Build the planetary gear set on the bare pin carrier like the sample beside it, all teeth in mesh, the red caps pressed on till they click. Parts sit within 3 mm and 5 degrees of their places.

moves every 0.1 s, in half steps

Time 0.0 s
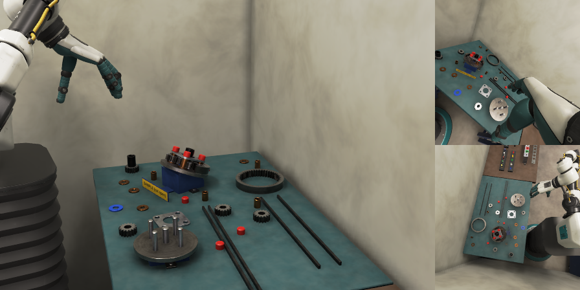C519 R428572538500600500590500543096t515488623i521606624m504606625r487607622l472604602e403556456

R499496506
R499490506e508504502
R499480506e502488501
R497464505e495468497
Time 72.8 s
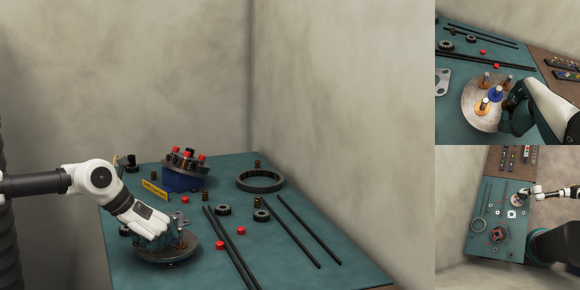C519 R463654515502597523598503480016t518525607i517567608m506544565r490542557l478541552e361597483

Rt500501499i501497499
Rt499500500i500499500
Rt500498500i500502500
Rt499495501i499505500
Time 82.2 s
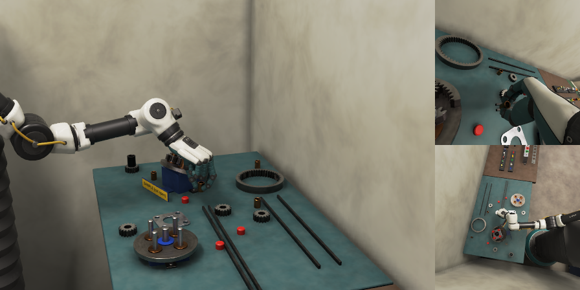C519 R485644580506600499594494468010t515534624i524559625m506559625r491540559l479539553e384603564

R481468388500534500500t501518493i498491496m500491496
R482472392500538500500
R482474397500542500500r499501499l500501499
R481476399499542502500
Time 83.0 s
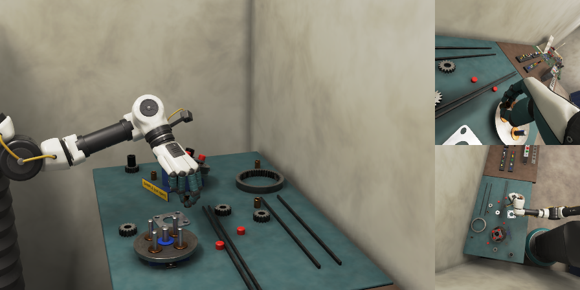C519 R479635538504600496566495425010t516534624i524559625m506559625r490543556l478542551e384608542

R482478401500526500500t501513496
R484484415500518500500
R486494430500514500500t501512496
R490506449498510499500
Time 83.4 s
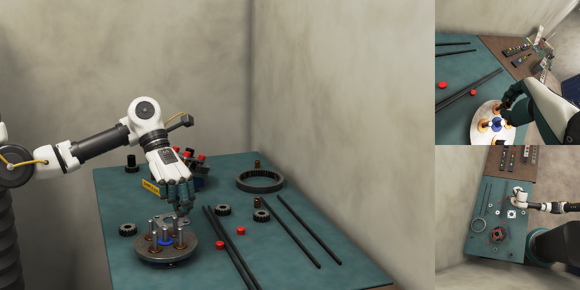C519 R476633522504600496556495418010t516534624i523559625m506559625r490543556l478542550e385608528

R493512464497508501500
R495510482
hold
hold
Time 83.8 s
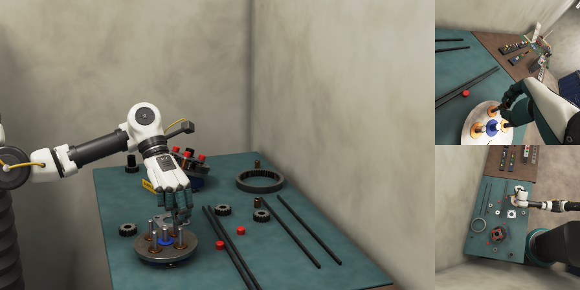C519 R476635518503600495554494416010t516534624i523559625m506559625r490543556l478542550e384608525

hold
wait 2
R501502503
R502506505503498499500
R500508504
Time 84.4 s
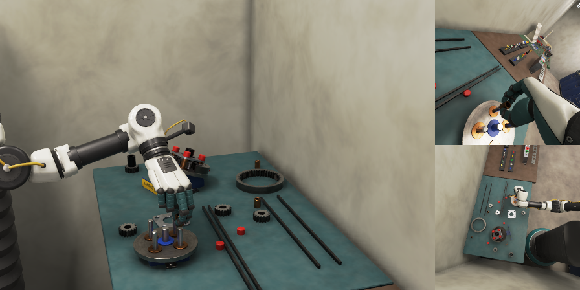C519 R476637519503600496555495417010t516534624i523559625m506559625r490543556l478542550e384608525

R499508502
R497508501
R497508501
R497504501
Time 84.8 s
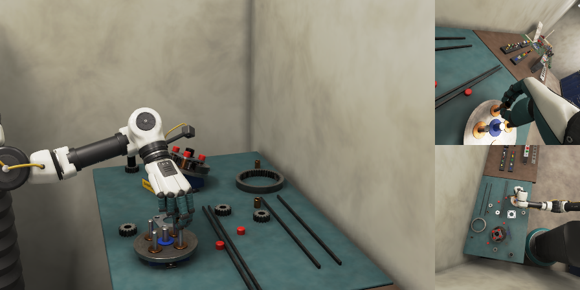C519 R476639519503600497555495417010t516534624i523559625m506559625r490543556l478542550e383608525

hold
hold
Rt500513496m500494498
hold
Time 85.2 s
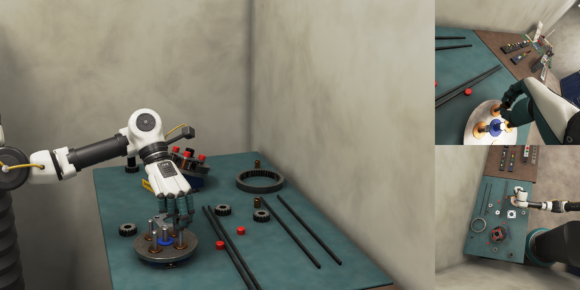C519 R476639519503600497555495417010t515534624i523559625m506559625r490543556l478542550e383608525

R497504501
R497516501
R497528501
R499534502
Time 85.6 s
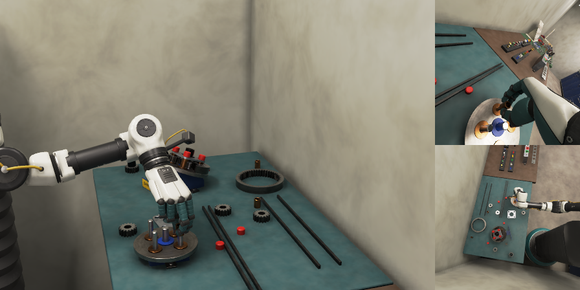C519 R476643519503600497555495417010t515534624i523559625m506559625r490543556l478542550e383608525

R499532502
R499526502
R497516501
hold
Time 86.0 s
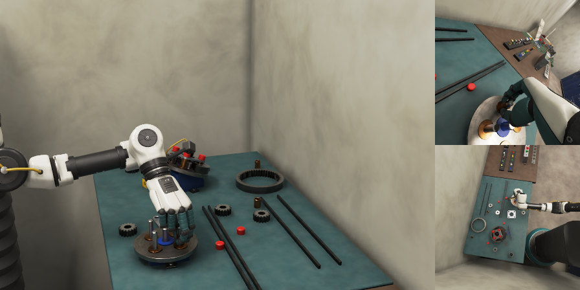C519 R476648519503600497555495417010t515534624i523559625m506559625r490543556l478542550e382609526

hold
hold
Rt500506498i499497499m500496498
Rt500499500i500499500m500499500
Rt500498500i500502500m500502500
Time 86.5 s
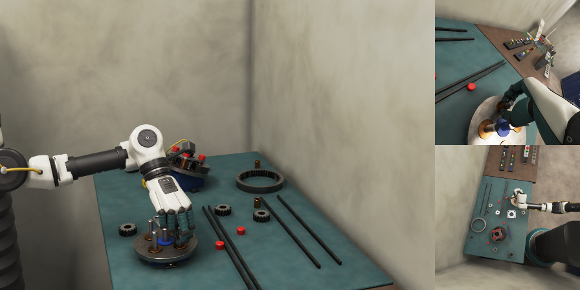C519 R476648519503600497555495417012t515533624i523560625m506559625r490543556l478542550e382609526

Rt500498500i500503500m500503500
hold
Rt500499500
R499488502m500502500r500499502l500499501
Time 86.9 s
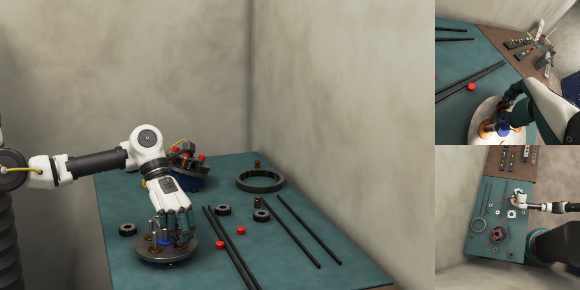C519 R476648519503600497555495417016t515531624i523562625m506562625r490543556l478542550e382609526

R499470502i500501500r500498506l501498505
R498448499r500499504l500498504
R497432497r500497504l500500505
R495434478500504500500r500498504l500499504
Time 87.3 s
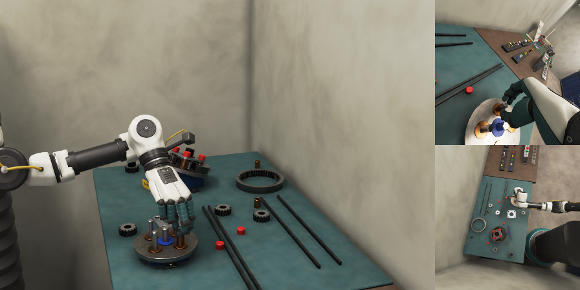C519 R476641519504600497555495417018t515531624i523563625m506564625r490541561l478540555e383608525

R492448446500510500500l501499504
R491470419499516502500
R491488405500520500500r500500502
R489500409500522500500l500500501
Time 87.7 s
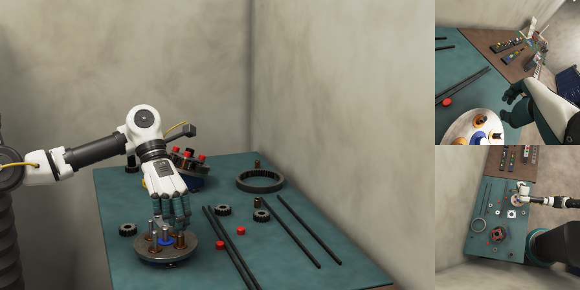C519 R475634505503600496547495412018t515531624i523563625m506564625r490539565l479539559e384605514

R489504420500518500500r500501501
R491504434500512500500r500501501
R493504444498508499500
R496504461
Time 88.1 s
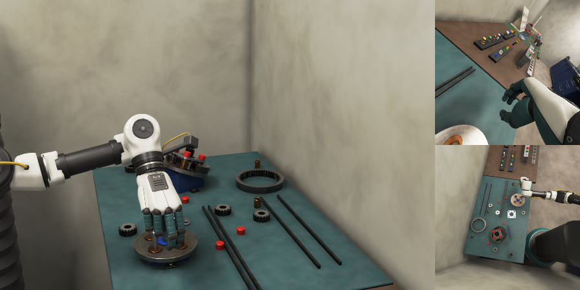C519 R474636491503600496539495408018t515531624i523563625m506564625r490540566l478539560e383601503

R496500480
hold
R499496502500500500500
hold
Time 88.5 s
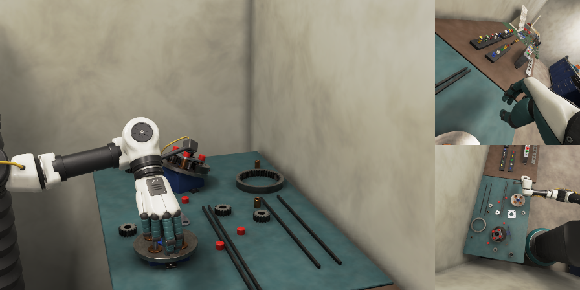C519 R473636488503600496538495408018t515531624i523563625m506564625r490540566l478539560e383600501

hold
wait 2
B500500502
B501499508
B503498518
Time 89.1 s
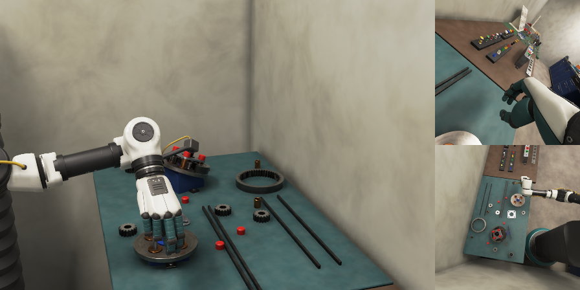C519 R474636490503600496539495408018t515531624i523563625m506564625r490540566l478539560e384600502

B505496528
B506495537
B508494545
B509493553
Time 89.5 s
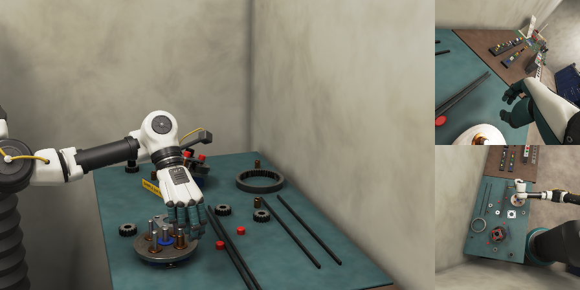C519 R486636505503600496548495412018t515531624i523563625m506564625r490540566l478539560e394600508

B510492561
B511492568
B512491572
B513491577
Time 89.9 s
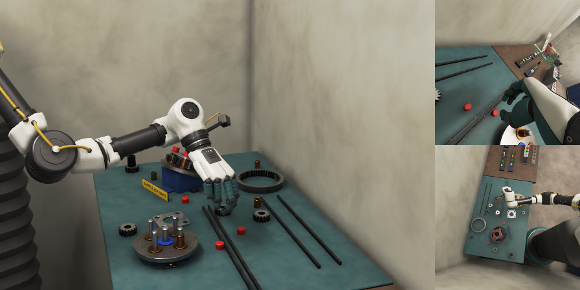C519 R502636537504600497564495423018t515531624i523563625m506564625r490540566l478539560e412600522

B514490581
B514490582
B514490582
B514490583
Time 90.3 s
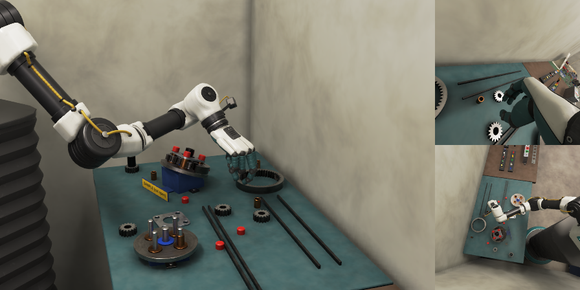C519 R513636581504600498580495441018t515531624i523563625m506564625r490540566l478539560e429600545

B514490582
B513490581
B513491576
B512491572
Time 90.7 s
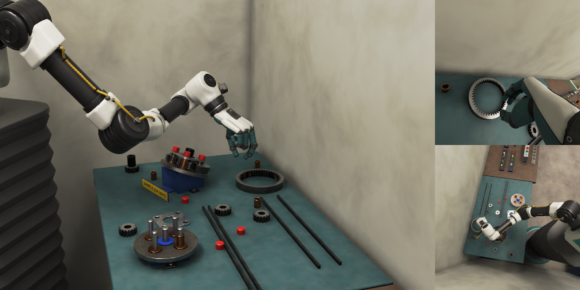C519 R514636625505600499592495461018t515531624i523563625m506564625r490540566l478539560e441600570

B511492567
B510493560
B509494552
B507494544
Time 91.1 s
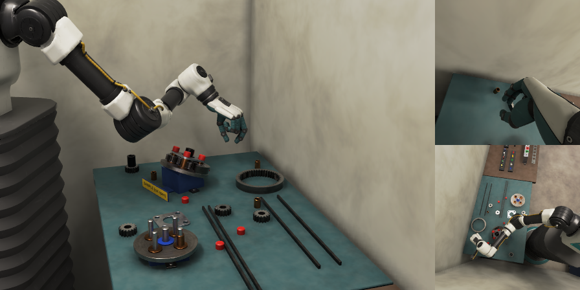C519 R507636658505600500598495479018t515531624i523563625m506564625r490540566l478539560e445600591

B505495535
B504497526
B503498517
hold
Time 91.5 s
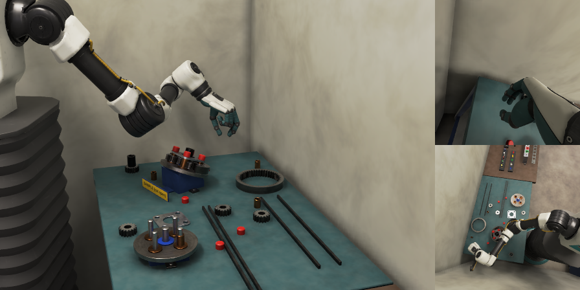C519 R502637672505600500599495487018t515531624i523563625m506564625r490540566l478539560e446600600

hold
hold
R515500487500502500500t500498501i500502501m500502500 B500500500
R534506474500504500500
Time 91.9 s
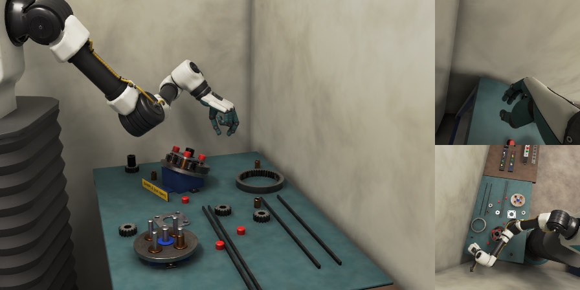C519 R503637672505600500599495487019t515530624i523564625m506564625r490540566l478539560e446600600

R554512459500510500500t500498500
R567516451500514500500
R574518446500520500500
R576520445498522499500
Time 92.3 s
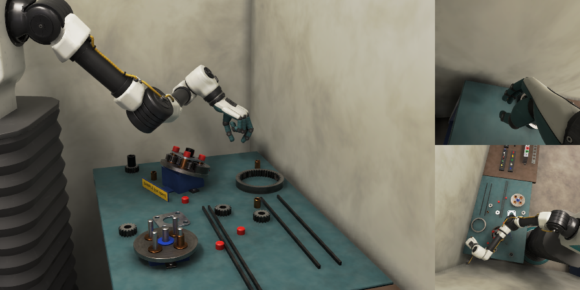C519 R515640664505600500597495478022t515528624i523565626m506566625r490540566l478539560e453595595

R567522450498520499500
R557524458501514498500
R538526469501508498500
R524526480501506498500
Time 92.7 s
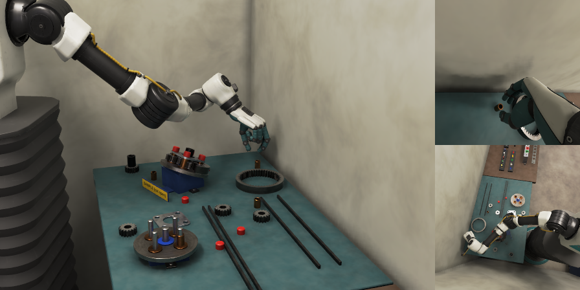C519 R527646655505600499595495468022t515528624i523565626m506566625r490540566l478539560e456592595

R509518491
R502506496
hold
hold
hold
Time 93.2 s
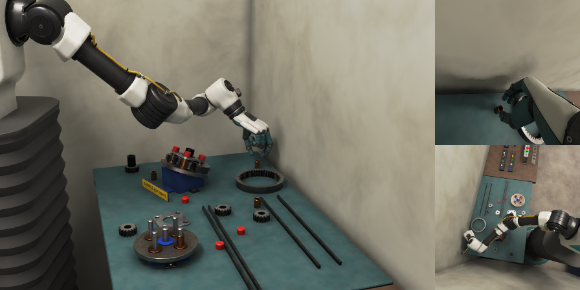C519 R528648654505600499594495467022t515528624i523565626m506566625r490540566l478539560e455593596

hold
R496496500
hold
hold
R497496501
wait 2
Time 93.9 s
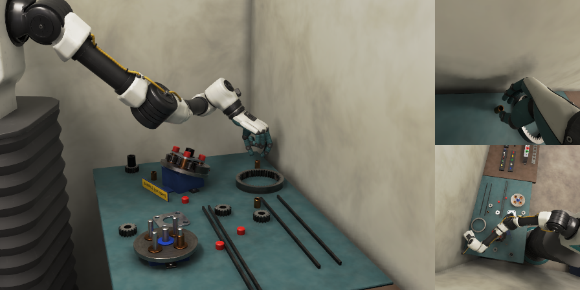C519 R528648654505600499594495467022t515528624i523565626m506566625r490540566l478539560e455593596

R496512498
R497526497497498501500
R497534497
R498528499500500500500
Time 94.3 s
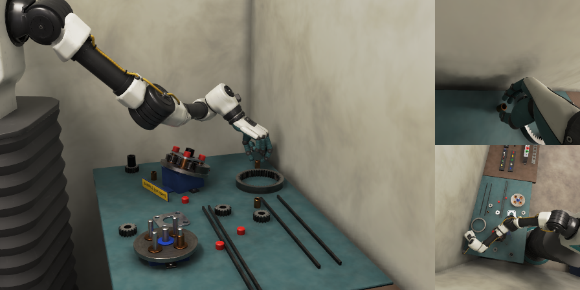C519 R528653654505600498595495468022t515528624i523565626m506566625r490540566l478539560e453594598

R496522500
R498514499
R498506499
hold
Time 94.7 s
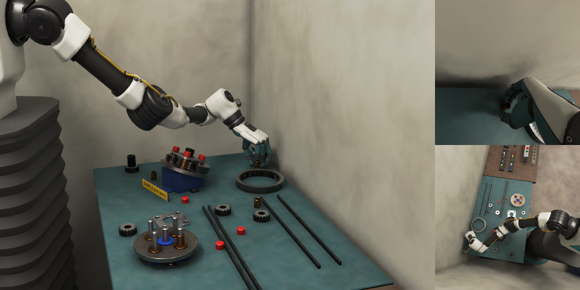C519 R528657654505600498594495467022t515528624i523565626m506566625r490540566l478539560e452595600

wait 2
Rt500505500i500493499m500495500
hold
Ri500494500m500495500
Rt500504500i500495500m500494500
